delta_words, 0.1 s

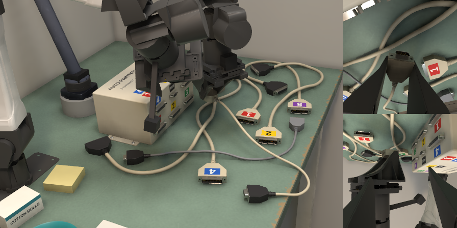R -11 385 766, 25 65 72, -97 17 18, 75. L 53 456 888, 3 100 -3, 87 -1 49, 31. Camera 1336, -3 50 87, 100 6 0

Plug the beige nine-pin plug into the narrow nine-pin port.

R right 0 tipaway 0 L left 10 near 5 ccw 8 close 10
